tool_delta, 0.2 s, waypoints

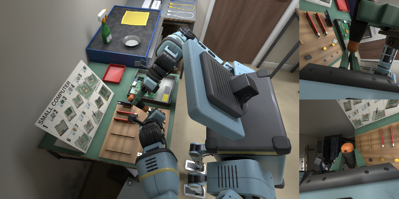R -59 597 423, -59 66 -46, 1 58 82, 33. L 14 656 404, 2 55 84, 63 -66 42, 7. Base. Camera 911, 0 81 59, 100 0 0

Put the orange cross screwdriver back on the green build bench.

R500500499500500500467 L501499459500500500526 B500500500
